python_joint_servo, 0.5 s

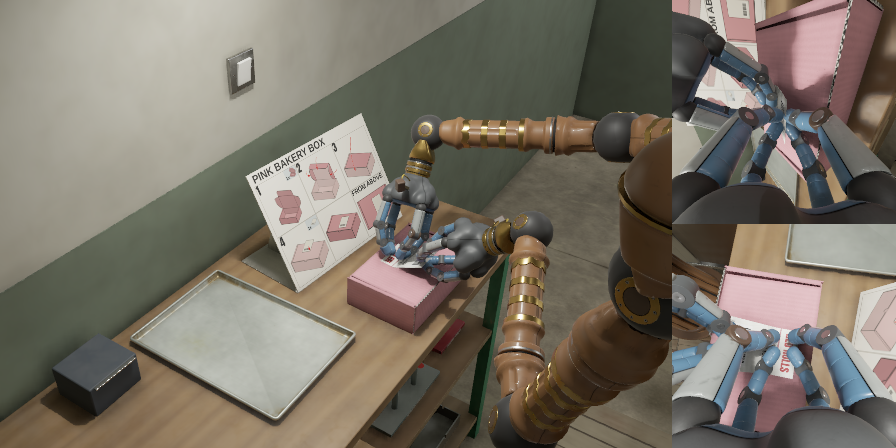R joints 27 64 -82 57 100 -79 46, 772 -68 941, -22 54 -81, 87 -26 -41, 20, tips 0 -22 179, 22 0 179, 2 18 177, -19 -3 178. L joints -6 17 -46 99 -33 -85 106, 692 -90 951, 78 14 -61, -28 -80 -54, 7, tips 0 13 180, 15 0 180, 1 -14 180, -13 1 179. Torso joints 461. Base. Camera -127 918 1936, 61 -55 -57, -66 -75 0
right.servo_j([0.474, 1.118, -1.438, 0.993, 1.750, -1.375, 0.803])
right.gripper.move(0.020)
right.move_thumb(0.000, -0.022, 0.179)
right.move_index(0.022, 0.000, 0.179)
right.move_middle(0.002, 0.018, 0.177)
right.move_ring(-0.019, -0.003, 0.178)
left.servo_j([-0.105, 0.292, -0.798, 1.734, -0.584, -1.478, 1.850])
left.gripper.move(0.007)
left.move_thumb(0.000, 0.013, 0.180)
left.move_index(0.015, 0.000, 0.180)
left.move_middle(0.001, -0.014, 0.180)
left.move_ring(-0.013, 0.001, 0.179)
torso.move(0.461)
base.move(0.000, 0.000, 0.000)

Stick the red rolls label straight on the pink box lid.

right.servo_j([0.461, 1.113, -1.436, 0.966, 1.755, -1.383, 0.784])
right.gripper.move(0.034)
right.move_index(0.021, 0.000, 0.179)
right.move_middle(-0.005, 0.032, 0.183)
right.move_ring(-0.030, 0.007, 0.182)
left.servo_j([-0.086, 0.267, -0.790, 1.764, -0.576, -1.452, 1.848])
left.gripper.move(0.044)
left.move_thumb(0.000, 0.037, 0.178)
left.move_index(0.028, 0.000, 0.179)
left.move_middle(0.000, -0.028, 0.180)
left.move_ring(-0.036, -0.001, 0.179)
base.move(0.000, 0.000, 0.001)
